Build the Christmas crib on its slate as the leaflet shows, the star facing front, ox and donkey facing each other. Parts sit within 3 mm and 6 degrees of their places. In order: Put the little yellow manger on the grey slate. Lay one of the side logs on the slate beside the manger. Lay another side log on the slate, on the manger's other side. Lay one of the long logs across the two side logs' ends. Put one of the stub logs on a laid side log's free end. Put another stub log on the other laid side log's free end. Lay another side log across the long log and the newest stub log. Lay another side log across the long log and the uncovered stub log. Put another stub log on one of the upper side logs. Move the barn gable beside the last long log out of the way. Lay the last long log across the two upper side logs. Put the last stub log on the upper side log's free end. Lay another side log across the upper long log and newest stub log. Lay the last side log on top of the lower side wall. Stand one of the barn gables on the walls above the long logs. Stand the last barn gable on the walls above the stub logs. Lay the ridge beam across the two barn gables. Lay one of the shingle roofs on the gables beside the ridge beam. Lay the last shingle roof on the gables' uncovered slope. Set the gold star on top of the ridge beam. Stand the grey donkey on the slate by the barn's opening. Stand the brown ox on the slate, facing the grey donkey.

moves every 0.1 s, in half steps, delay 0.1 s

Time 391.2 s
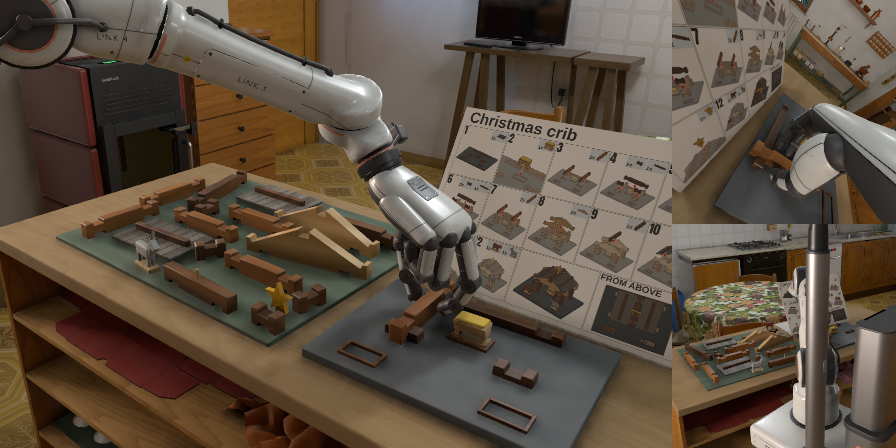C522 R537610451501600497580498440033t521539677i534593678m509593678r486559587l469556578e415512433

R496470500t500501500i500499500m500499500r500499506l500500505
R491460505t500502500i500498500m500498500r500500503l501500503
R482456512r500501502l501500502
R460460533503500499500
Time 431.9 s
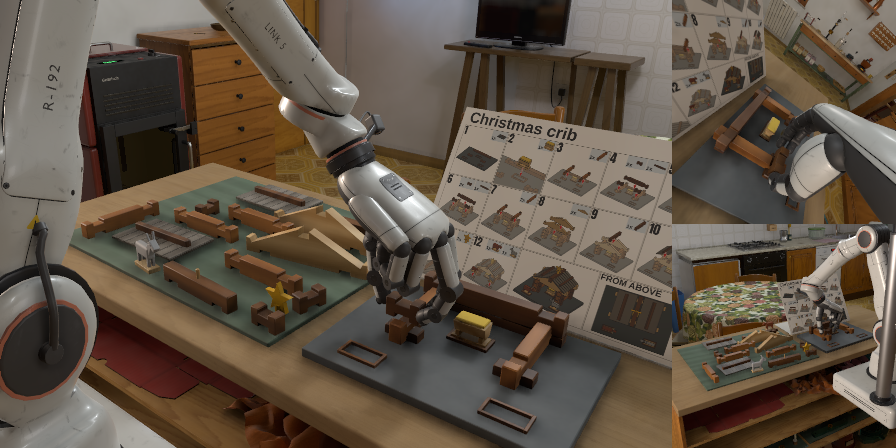C522 R526604436500600501580501440047t521532677i534600678m509601678r486561579l469560572e452477380

R499512497
R498512499t501507498i499496499m500497499
R501508498t500503500i500499500m500499500
R501504498t500499500i500501500m500501500
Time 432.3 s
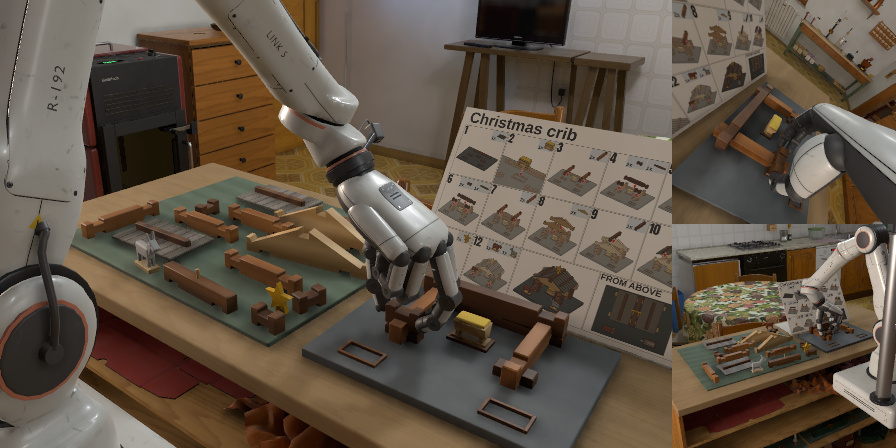C522 R526606436500600501580501440048t521532676i534601678m509601678r486561579l469560572e453478382

Rt500499500i500501500m500502500
Rt500498500i500502500m500502500
Rt500498500i500503500m500503500
Rt500494500i500506500m500505500r500499502l500499502
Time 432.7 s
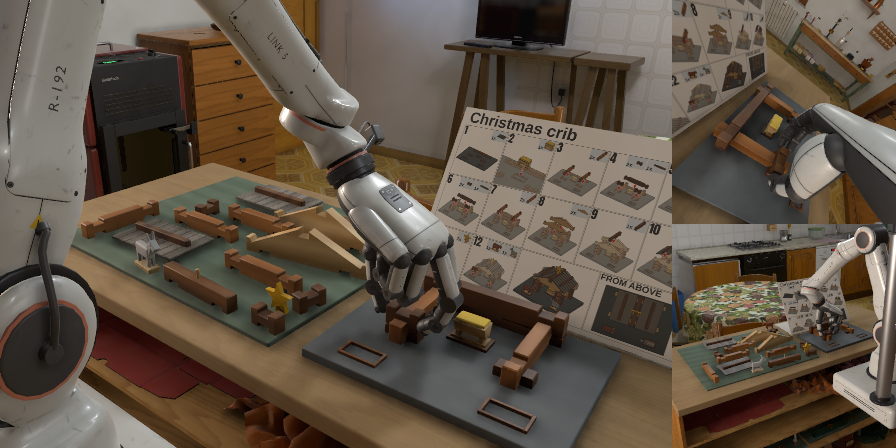C522 R526607436500600501580501440052t521530677i534603678m509603678r486561579l469560572e453478382

Rt500494500i500506500m500506500
Rm500504500r500497508l501497507
Rr500498505l502496506
Rt501499500r500496506l501498507
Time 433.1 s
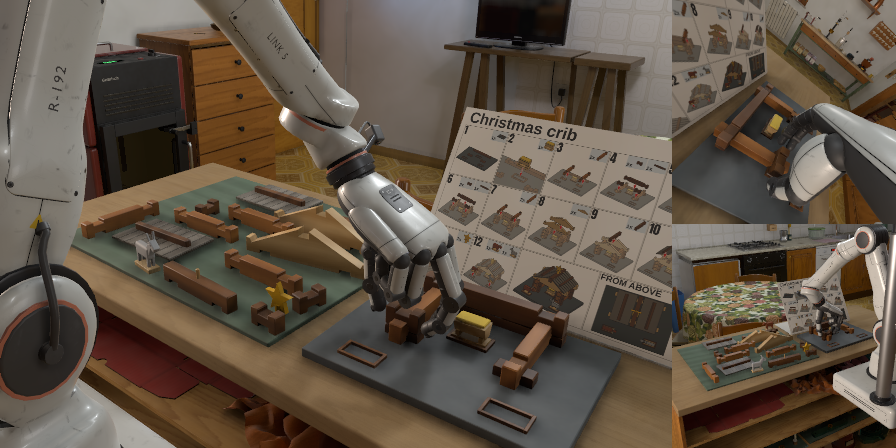C522 R526607436500600501580501440064t521524677i534609678m509610678r486558585l469557577e453478382

R499486497r500497505l501500505
R499472497t500502500i500498500m500498500r500500507l500500505
R496458498t500505500i499498500r500502504l501500502
R489450500t500502500i500499500
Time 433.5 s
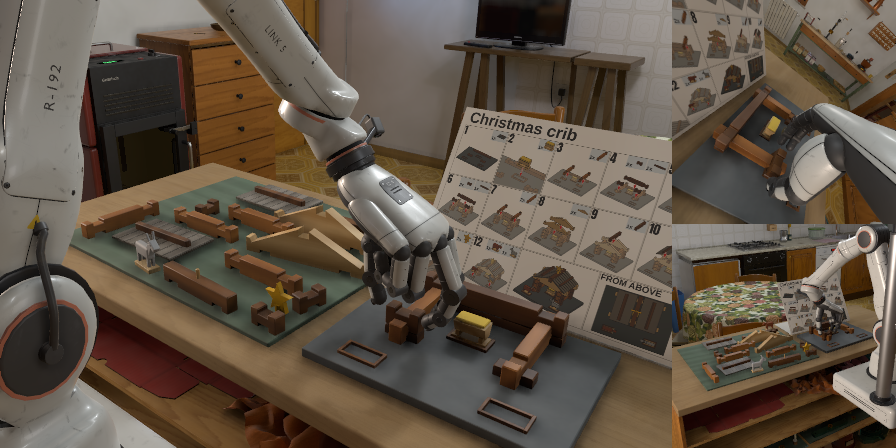C522 R526603436500600501580501440063t521524677i534608678m509609678r486556593l470555584e452478381

R462448503500502500500
R431452509498506499500
R409470513498506499500t500499500
R400490514499506502500
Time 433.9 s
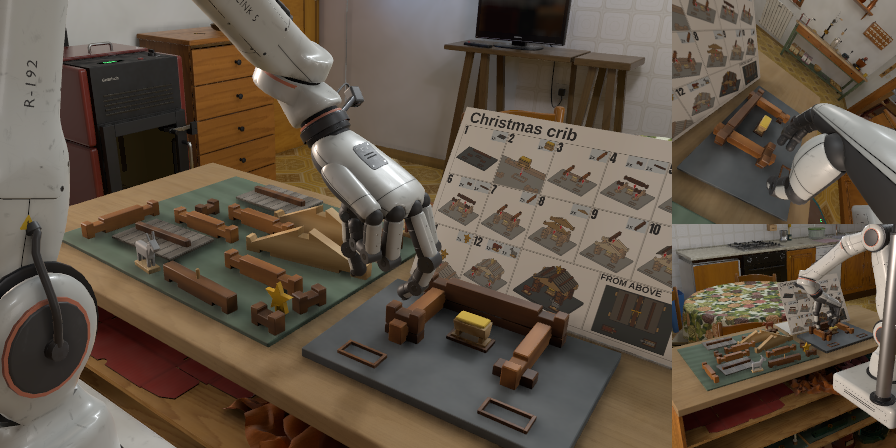C522 R516592438501600501578500438061t521526677i534608678m509608678r486557593l470556584e447475375

R398508515498506504500
R398518515498506504500
R400528514499506502500
R406536512499504502500
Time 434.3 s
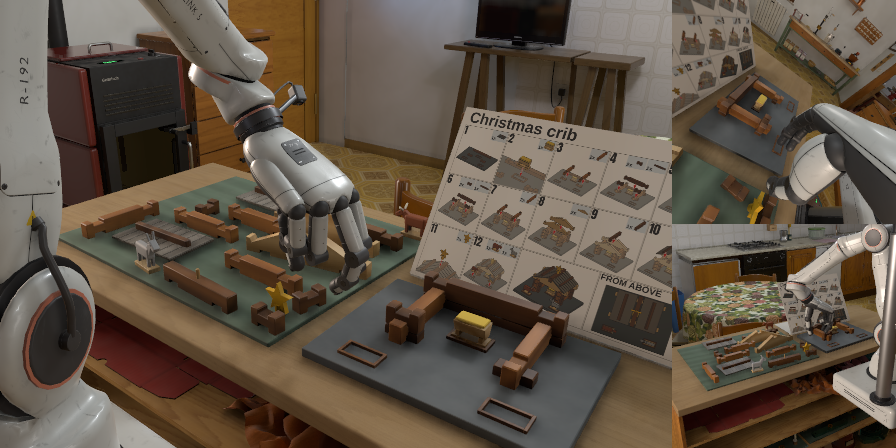C522 R494594441502600500575499434061t521525677i534608678m509608678r486557593l470556584e442475375

R424546511498504504500
R445548507
R469540502
R487526499
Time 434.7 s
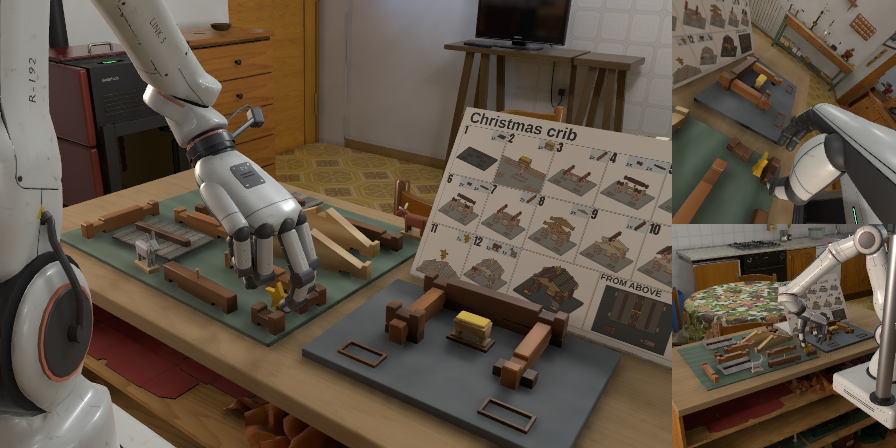C522 R480602444502600499574498433061t521525677i534608678m509608678r486557593l470556584e439476381

R496512498501500503500
hold
hold
hold
hold
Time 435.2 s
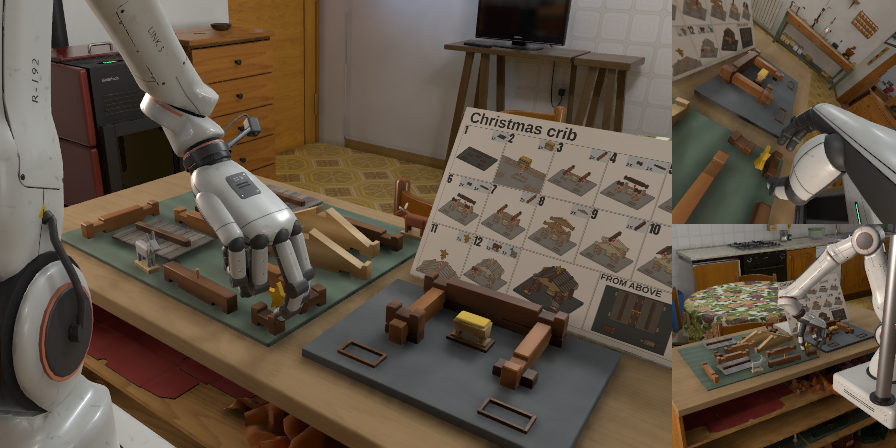C522 R478606444501600500574499432061t521525677i534608678m509608678r486557593l470556584e439477383

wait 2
R503510499
R504520500500502500500
R503524499
R501522498t500503500i500497500m500497500
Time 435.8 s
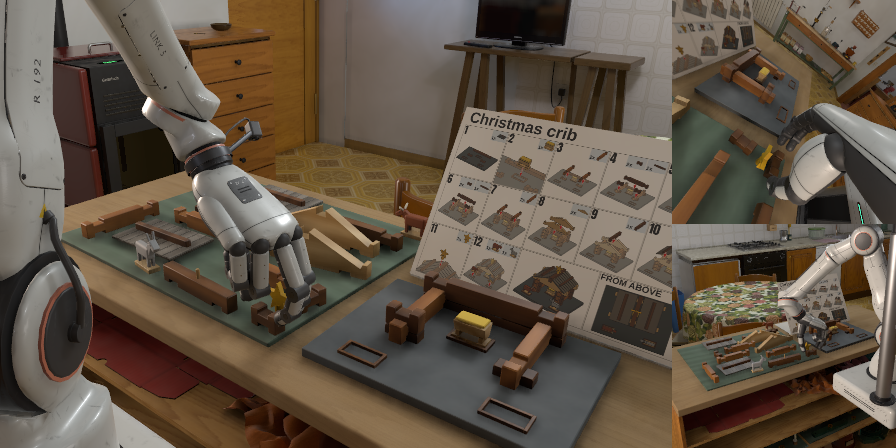C522 R478608444501600500574499432061t521525677i534608678m509608678r486557593l470556584e440478385

R499516497t500505500i500495500m500495500
R501508498t500505500i500495500m500495500
Rt500504500i500495500m500495500
R501500498t500504500i500495500m500495500
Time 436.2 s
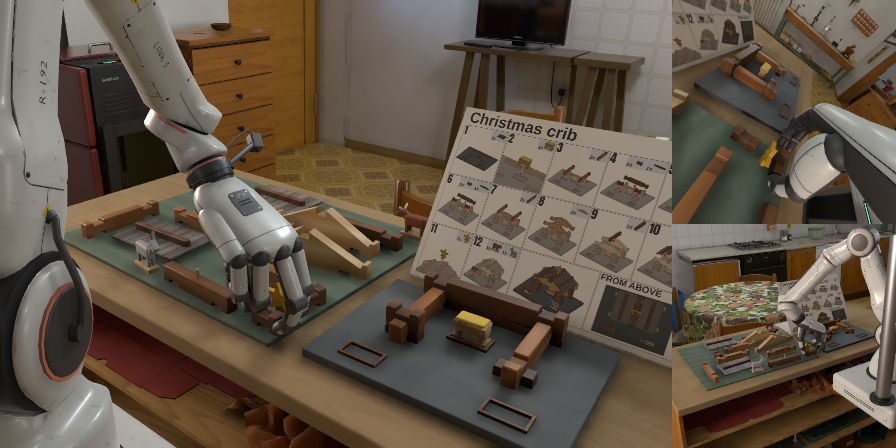C522 R479612444501600499573499432052t521529677i534603678m509603678r486557593l470556584e440479387

Rt500499500i500495500m500499500
Rt500502500i499499500m500499500
R501496498t500507498i499499499m500498499r500500498l500500498
R501486498t501512498i499497499m500496499r500500496l500500496
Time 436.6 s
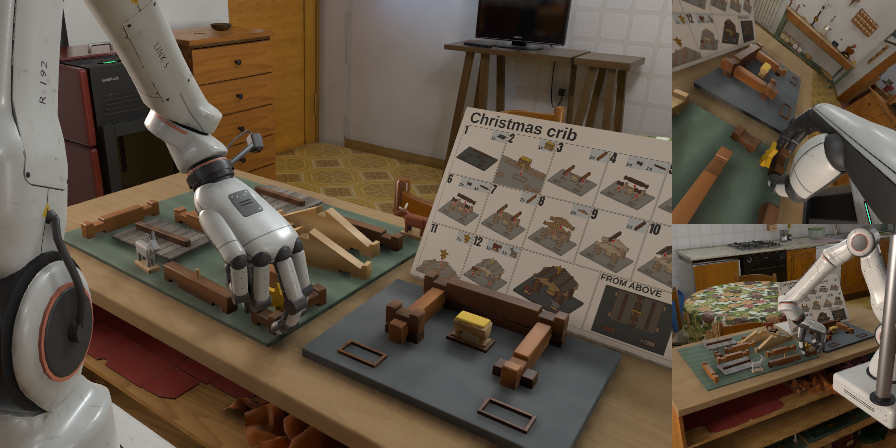C522 R479612444501600499573499432050t521529677i534599678m509601678r486557593l470556584e440479388

R504474495r500500496l501500496
R519460482i500495499m500495498r500500496l501501496
R537452466500498500500r500500496l501501496
R555454452r500501496
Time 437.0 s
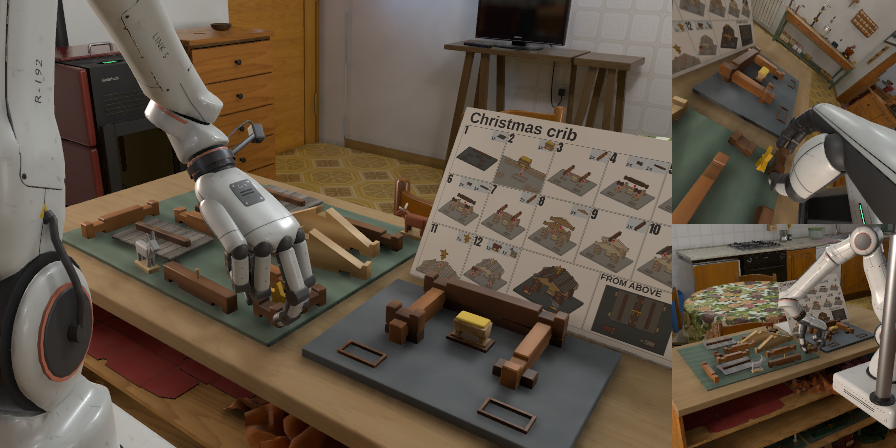C522 R480607443501600500573499432047t521532676i534601678m509601678r486557589l470556580e440477383

R567460444500496500500m500495499r499501496l500501497
R577466442r499501496l500501497
R583472444498498499500
R586480447499498497500r500501497l500501497
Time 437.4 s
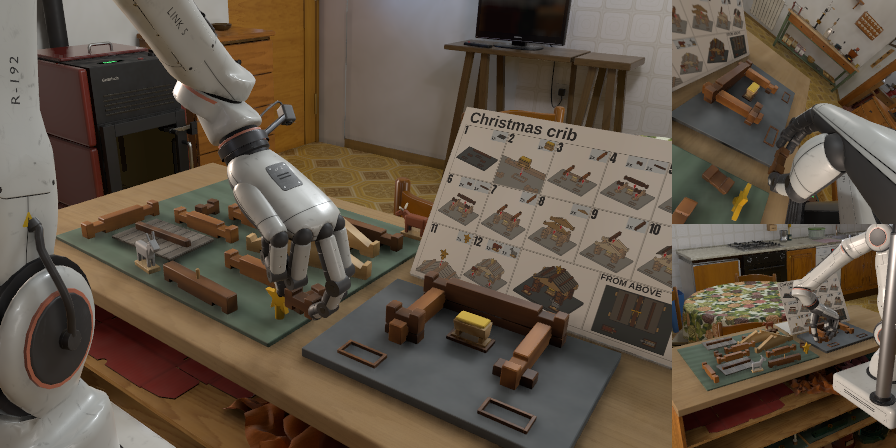C522 R494598432499600501575501434047t521532676i534600678m509601678r486558583l470558575e441473369

R589484451499496497500
R593486455499496497500r500502498l500501498
R595488460
R595494467499498497500
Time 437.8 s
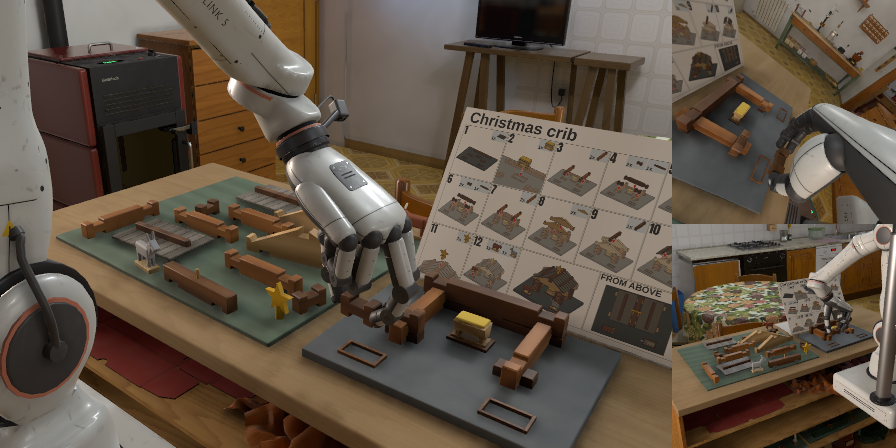C522 R510595422498600500577502436047t521532676i534600678m509600678r486559580l469559573e442473364

R598496470500496496500r499502499
R600500475498496495500
R600502480498496495500
R601508487
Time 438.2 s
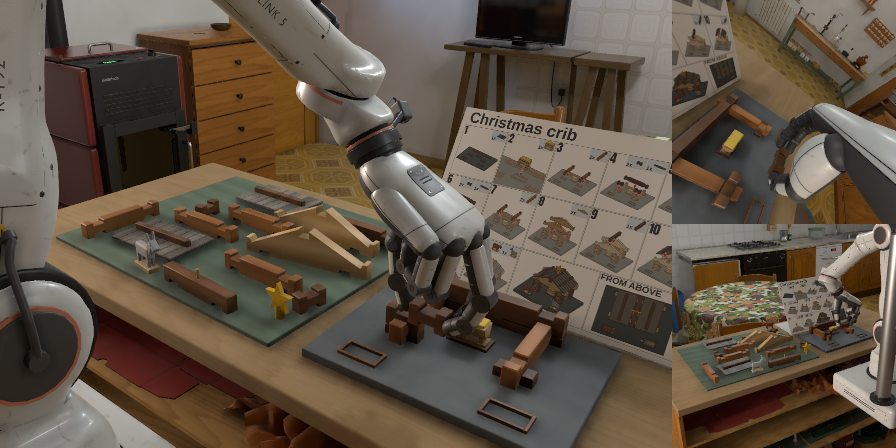C522 R531594415498600501578502438047t521532676i534600678m509600678r486561579l469559572e447473366

R597514492500498496500
R580524495499496497500
R562530498
R535528500
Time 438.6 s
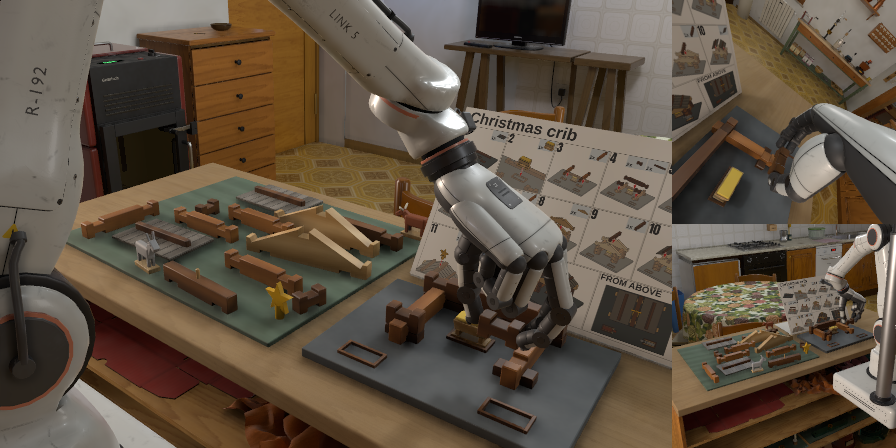C522 R553597412498600500580502440047t521532676i534600678m509600678r485561579l469559572e458477372

R513520501502500496500
hold
R497502501
hold
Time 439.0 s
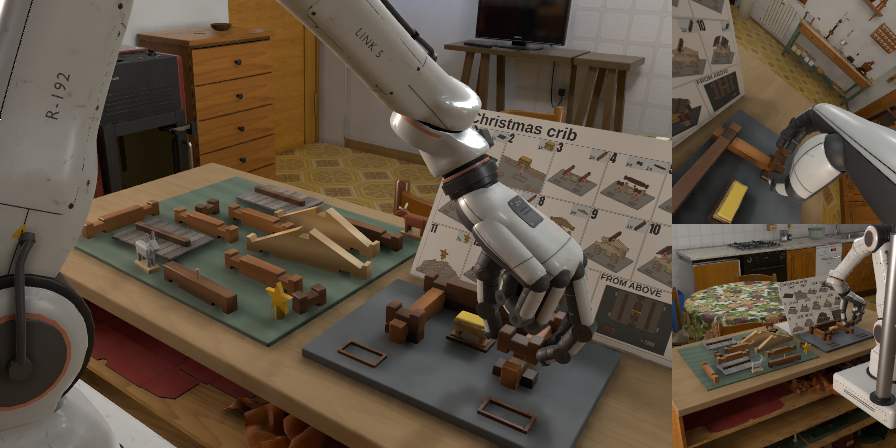C522 R558602412498600500580501440047t521532676i534600678m509600678r485561579l469559572e462478375

hold
R499500497501500498500
hold
hold
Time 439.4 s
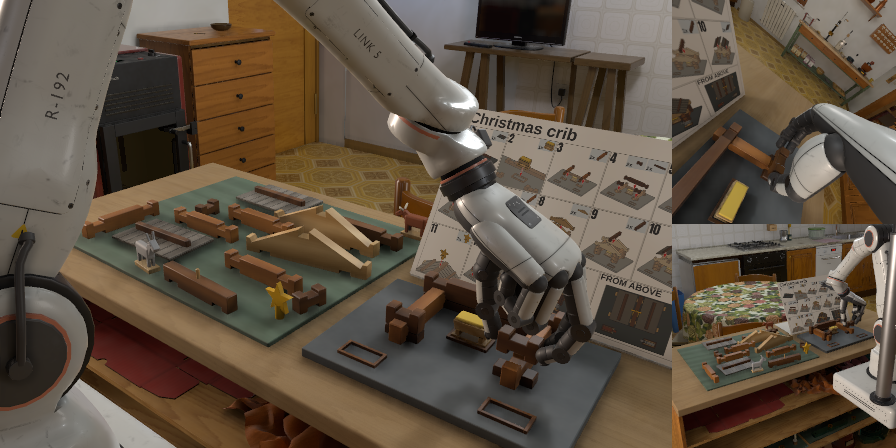C522 R558602412499600500580501440047t521532676i534600678m509600678r485561579l469559572e462478375

hold
R500504500498498499500
R499510502
R497514501
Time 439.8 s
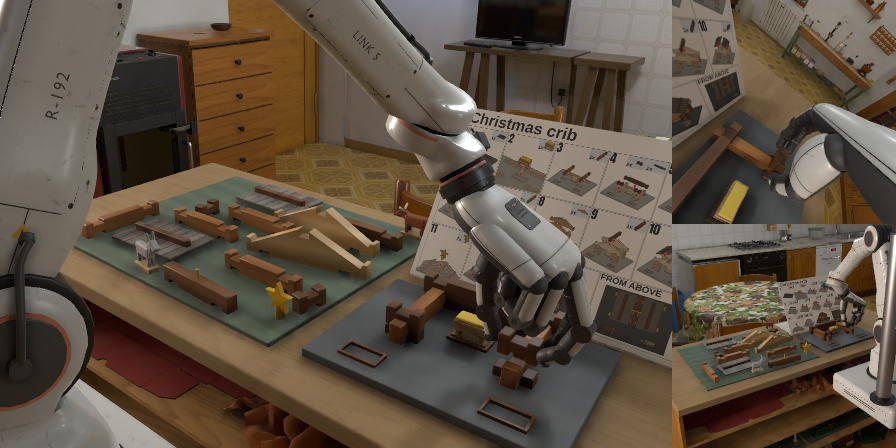C522 R558603412500600500581500441047t521532676i534600678m509600678r485561579l469559572e462478375

R498512499
R499512497
R499512497t500507499i499496500m500496499
R499510497t500502500i500499500m500499500
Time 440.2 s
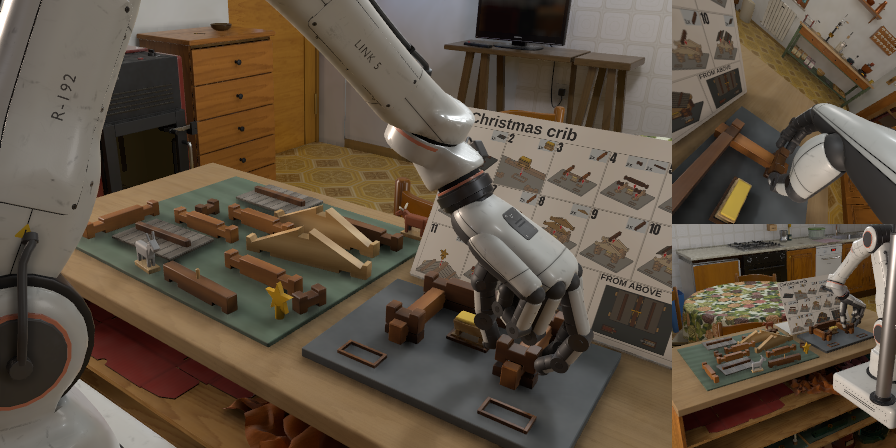C522 R558606412500600500581500441047t521532676i534600678m509600678r485561579l469559572e463479376

Rt500499500i500501500m500501500
R500500500t500499500i500502500
Rt500498500i500502500m500502500
Rt500498500i500503500m500503500
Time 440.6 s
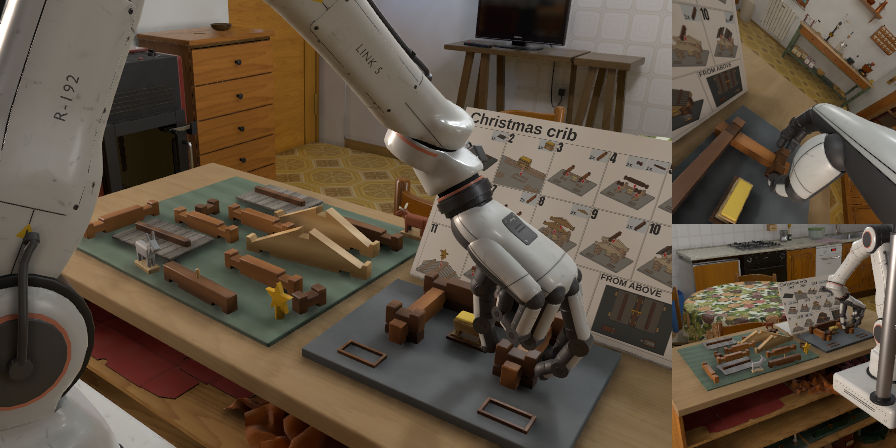C522 R558607412500600500581500441051t521530677i534602678m509602678r485561579l469559572e464480377

Rt500495500i500506500m500506500r500499502l500499502
Rt500494500i500506500m500506500
Rr500497508l500499506
Rm500502500r500498505l502496506
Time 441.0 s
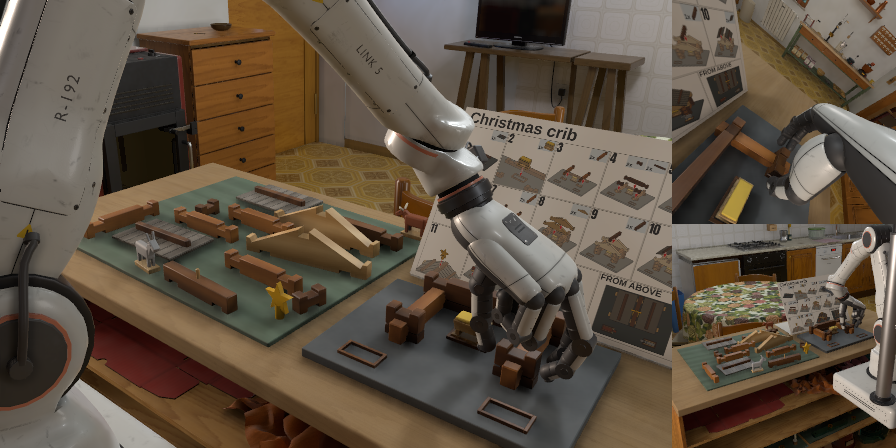C522 R558607412500600500581500441063t521524677i534608678m509608678r486560581l468558574e464480377

R499496497r501496506l502498507
R499484497i499501500r500497505l501499506
R496472498t500504500i499497500m500497500r500500507l500500505
R491460505500496500500t500510500i500491500m500491500
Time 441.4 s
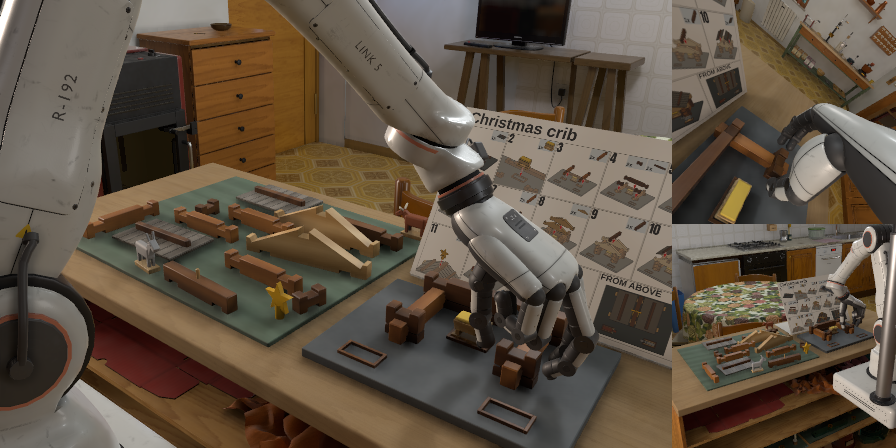C522 R558605412500600500581500441065t521523677i534609678m509610678r486555590l470555583e464479376

R481456514500490500500t500512500i500488500m500488500
R459458530500480500500t500511500i500488500m500488500
R437468545500470500500t500509500i500495500m500495500
R426478555500466500500t500503500i500495500m500495500
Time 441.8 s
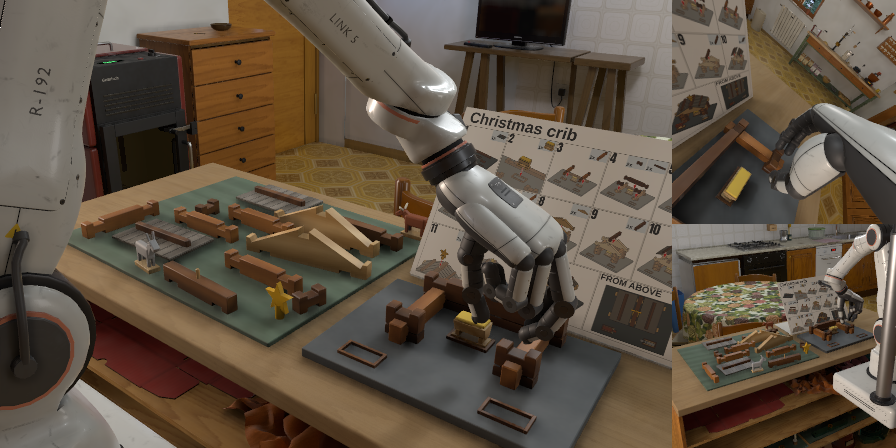C522 R552596417500600500587500450037t521537677i534595678m509596678r486557594l469555585e457476372

R425486557499464502500t500503500
R426490555499464502500t500502499i500497499m500497499r500500499l501500499
R426492555501462503500t500502500i500499500m500499500r500500499l501500500
R426496555501462503500r499500500
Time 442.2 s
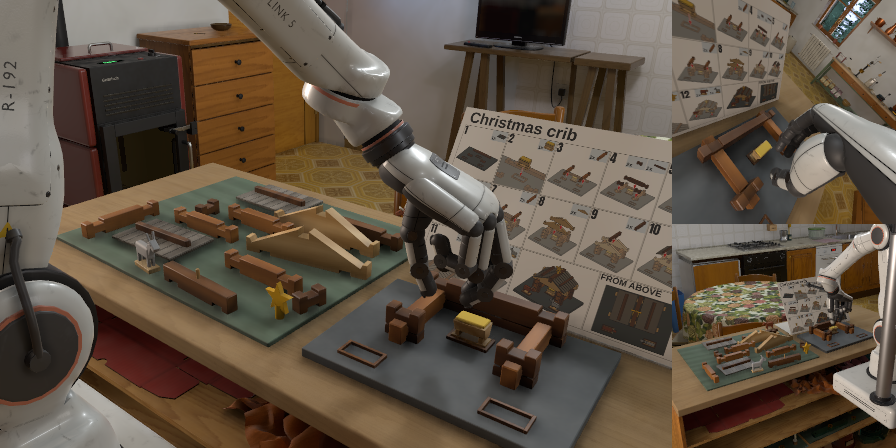C522 R536593430501600498597499475029t521541676i534591678m509592678r486557593l470555584e448474368

R425498557501462503500r500500501
R425500557503464503500
R426500555503464503500
R428502556501464503500
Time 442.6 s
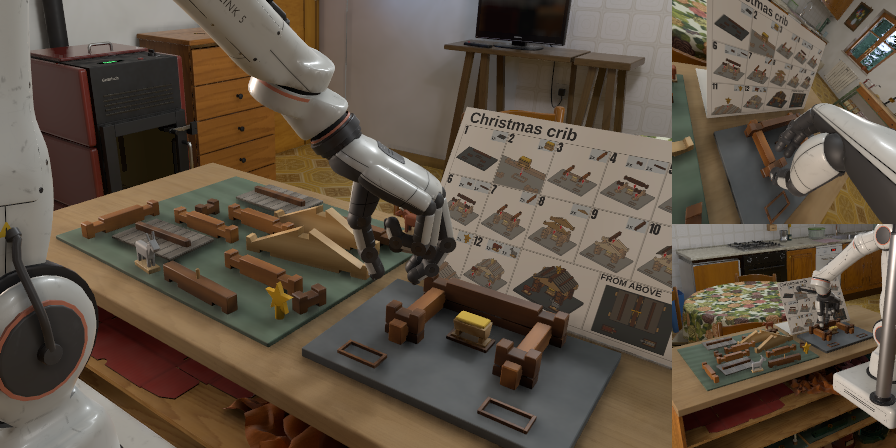C522 R520593442501600499600499502029t521541677i534591678m509592678r486557594l470555585e442473364

R425504557501462503500
R426506555503462503500
R425506557503462503500
R425508557501464503500
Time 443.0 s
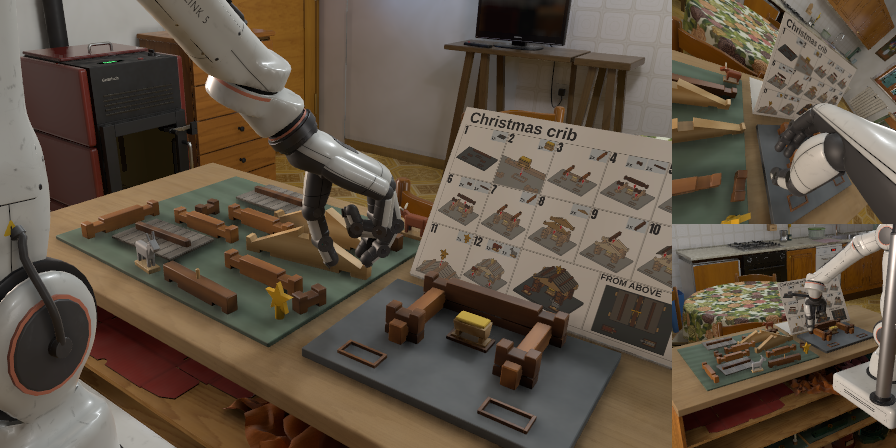C522 R505594455501600499595500530029t521541677i534591678m509592678r486557594l470555585e440472362

R425510557501462503500
R425512557503462503500
R428514556503462503500
R428518556503464503500
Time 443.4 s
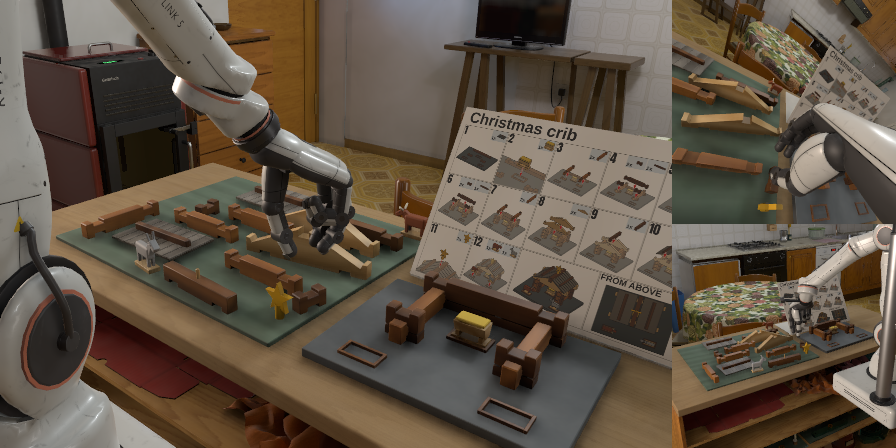C522 R489596467501600499584500555029t521541677i534591678m509592678r486557594l470555585e439473364

R428524556503464503500
R436530549503468503500
R449536539501474503500
R468530523501484503500
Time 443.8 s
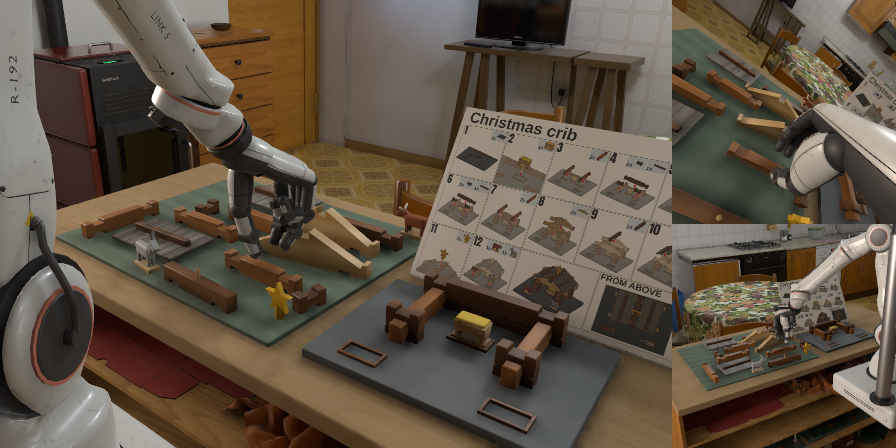C522 R475602479500600499568501574029t521541677i534591678m509592678r486557594l470555585e439474371

R487520510504492502500
R497510501
hold
hold
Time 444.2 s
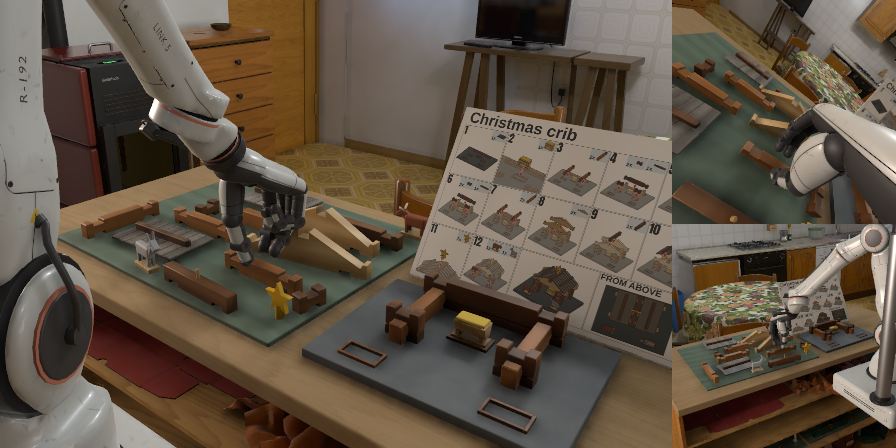C522 R472606481500600500563500577029t521541677i534591678m509592678r486557594l470555585e440475375

hold
hold
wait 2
R501510498
R501520498499500502500
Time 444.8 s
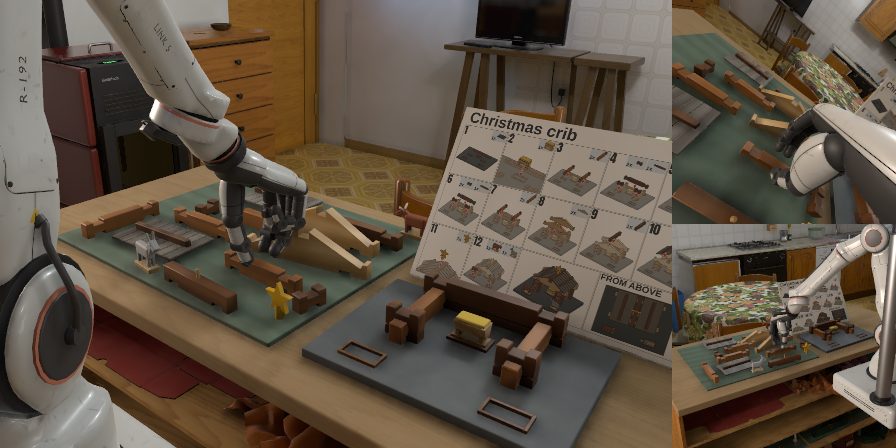C522 R472606481500600500563500577029t521541677i534591678m509592678r486557594l470555585e440475375

R501524498
R501520498t500503500i500497500m500497500
R501516498t500506500i500494500m500494500
R501508498i500494500
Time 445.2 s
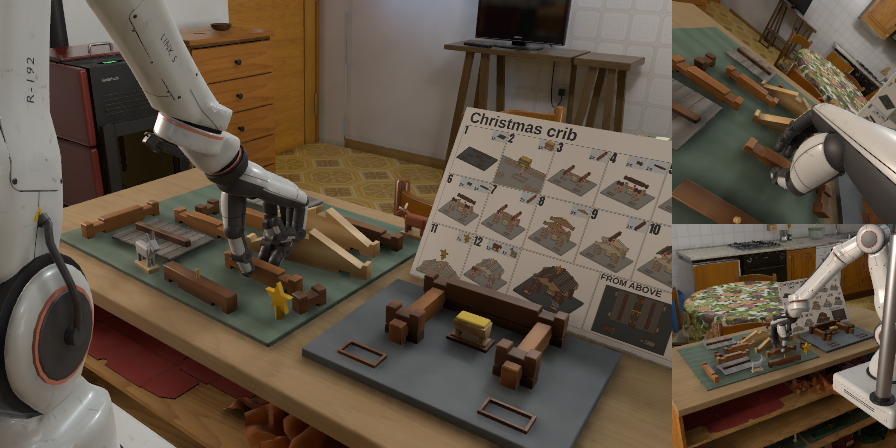C522 R472611481499600499563501577027t521542677i534591678m509591678r486557594l470555585e441476379

R501502498t500505500i500494500m500494500
Rt500500499i500494500m500494500
Rt500501499i500498499m500499499
Rt500506499i499498499m500499499r500500499l500501499
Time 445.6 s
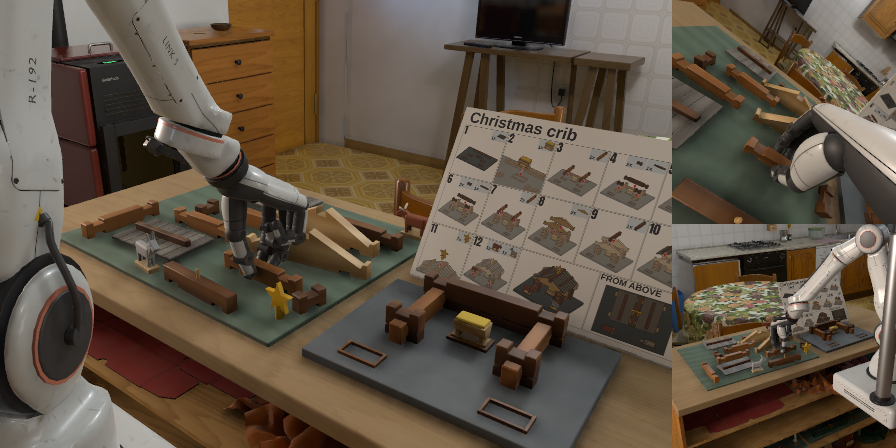C522 R472612481499600499563501577017t521546677i534584679m509584679r486557594l470555585e441476380

R501496498t501512498i499498499m499498499r500500496l500501497
R501486498t501513497i499495498m499496498r500500496l501501496
R503472497500502500500t501511497m500495498r500500496l501501496
R518452488500508500500t501511497i499493498m500494497r500500496l501501496
